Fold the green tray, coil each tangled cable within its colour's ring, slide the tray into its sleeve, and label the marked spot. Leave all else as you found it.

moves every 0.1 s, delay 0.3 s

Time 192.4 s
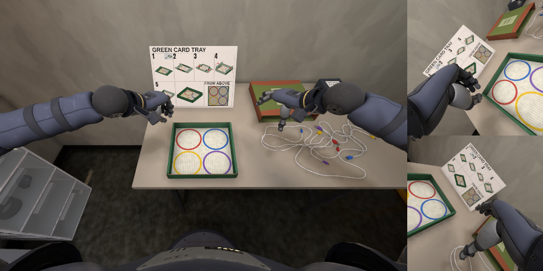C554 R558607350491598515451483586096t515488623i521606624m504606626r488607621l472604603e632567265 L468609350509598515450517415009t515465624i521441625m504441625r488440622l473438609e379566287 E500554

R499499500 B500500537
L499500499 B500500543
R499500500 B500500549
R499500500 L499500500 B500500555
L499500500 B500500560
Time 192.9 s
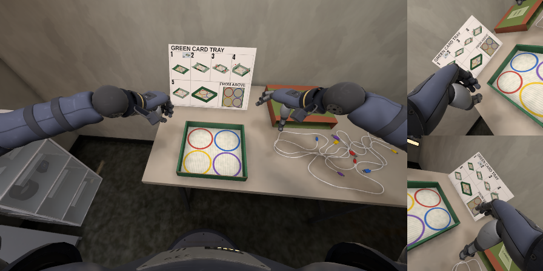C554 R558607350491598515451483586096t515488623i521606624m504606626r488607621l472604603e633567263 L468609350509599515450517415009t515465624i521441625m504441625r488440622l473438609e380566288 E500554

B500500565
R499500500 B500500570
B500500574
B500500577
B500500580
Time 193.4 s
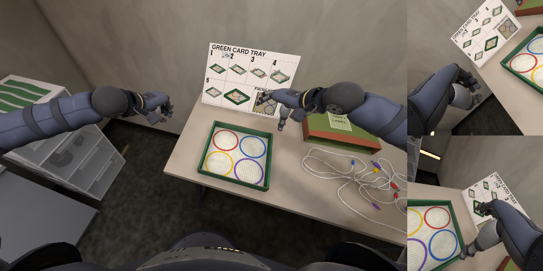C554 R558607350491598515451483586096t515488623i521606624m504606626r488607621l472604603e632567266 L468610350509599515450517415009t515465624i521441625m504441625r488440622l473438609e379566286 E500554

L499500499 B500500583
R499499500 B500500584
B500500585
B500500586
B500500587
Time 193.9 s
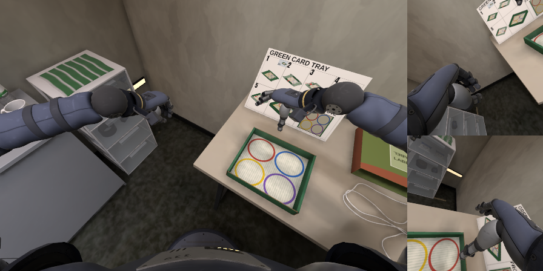C554 R558607350491598515451483586096t515488623i521606624m504606626r488607621l472604603e633567261 L468610350509599515450517415009t515465624i521441625m504441625r488440622l473438609e381566290 E500554

B500500586
B500500585
B500500583
B500500581
B500500578
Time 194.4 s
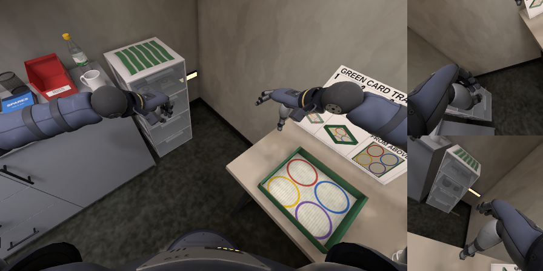C554 R558607350491598515451483586096t515488623i521606624m504606626r488607621l472604603e632567266 L468610350509598515450517415009t515465624i521441625m504441625r488440622l473438609e379566286 E500554

B500500574
R501500499 B500500570
B500500566
L501500500 B500500561
B500500555
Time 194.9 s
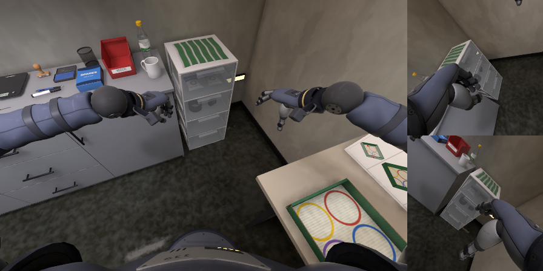C554 R558607350491598515451483586096t515488623i521606624m504606626r488607621l472604603e632567266 L468610350509598515450517415009t515465624i521441625m504441625r488440622l473438609e379566286 E500554

B500500550
B500500544
L501499500 B500500538
R501500500 B500500531
B500500524
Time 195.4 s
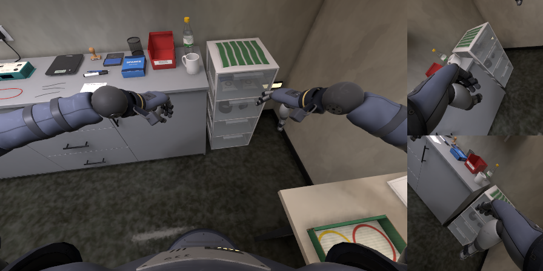C554 R558607350491598515451483586096t515488623i521606624m504606626r488607621l472604603e632567266 L468610350509598515450517415009t515465624i521441625m504441625r488440622l473438609e379566286 E500554

B500500517
R502500499 L501500500 B500500510
B499500504
L501500500 B493500500
B483500499
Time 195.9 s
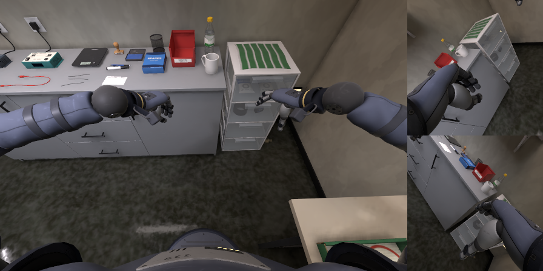C554 R558607350491598515451483586096t515488623i521606624m504606626r488607621l472604603e632567265 L468610350509598515450517415009t515465624i521441625m504441625r488440622l473438609e379566287 E500554

B471500499
B461500499
B452500499
B445500499
B439500499
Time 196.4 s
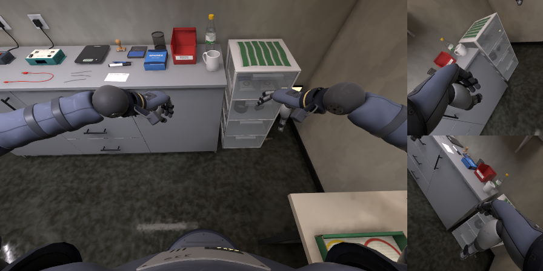C555 R559608349491599515451483586096t515488623i521606624m504606626r488607621l472604603e632567266 L468610350509599514450517415009t515465624i521441625m504441625r488440622l473438609e379566287 E500554

B435500499
B432500500
B431500500
B433500499
B437500499
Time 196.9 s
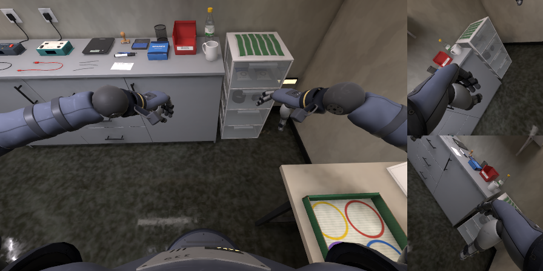C554 R558607349491598515451483586096t515488623i521606624m504606626r488607621l472604603e632567265 L468610350509599515450517415009t515465624i521441625m504441625r488440622l473438609e379566286 E500554

B442500499
B449500500
B457500500
B467500500
B477500500
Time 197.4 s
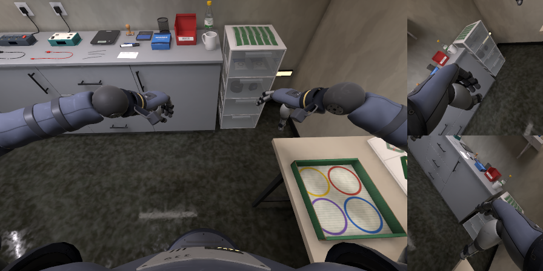C554 R559607350491598515451482586096t515488623i521606624m504606626r488607621l472604603e632567266 L468609350509598515450517415009t515465624i521441625m504441625r488440622l473438609e379566287 E500554

B489500500
B497500498
B501500493
B500500486
R500499499 B500500479
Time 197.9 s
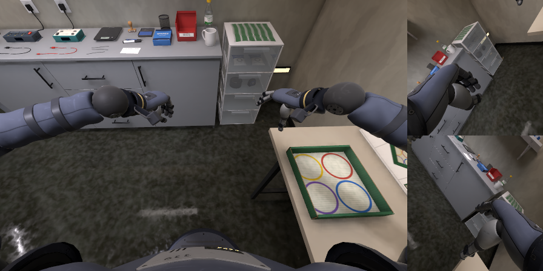C554 R559607350491598515451482586096t515488623i521606624m504606626r488607621l472604603e632567266 L468609350509598515450518415009t515465624i521441625m504441625r488440622l473438609e379566287 E500554

B500500472
R501499498 L501499499 B500500465
B500500459
L501501501 B500500453
R501500500 L501500500 B500500448
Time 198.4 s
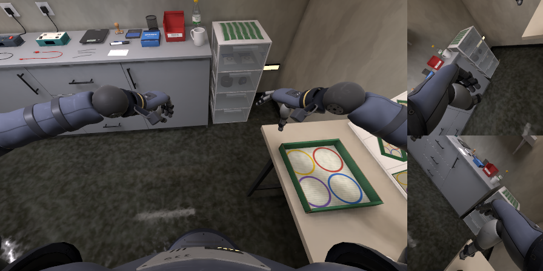C554 R559607350491598515451483586096t515488623i521606624m504606626r488607621l472604603e632567266 L468609350509598515450517415009t515465624i521441625m504441625r488440622l473438609e379566287 E500554

B500500442
L501499499 B500500437
B500500432
B500500428
B500500425
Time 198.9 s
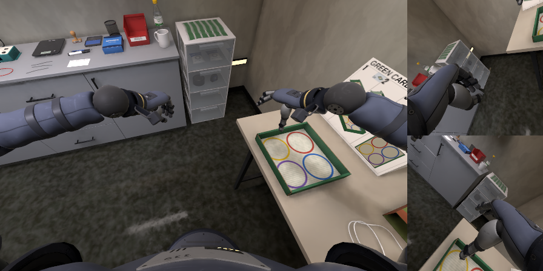C554 R559607349491598515451483586096t515488623i521606624m504606626r488607621l472604603e632567265 L469610350509598515450517415009t515465624i521441625m504441625r488440622l473438609e379566287 E500554

R501500499 B500500422
B500500419
B500500416
L501500500 B500500415
B500500414
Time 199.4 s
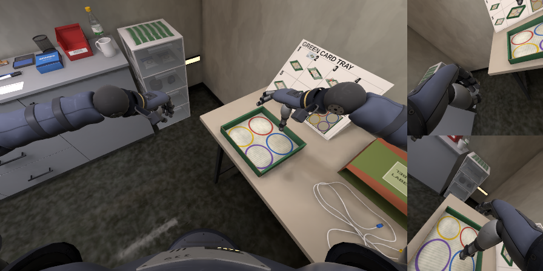C554 R559607349491598515451483586096t515488623i521606624m504606626r488607621l472604603e632567265 L469610350509599515450517415009t515465624i521441625m504441625r488440622l473438609e379566287 E500554

B500500413
B500500413
B500500414
B500500416
B500500418
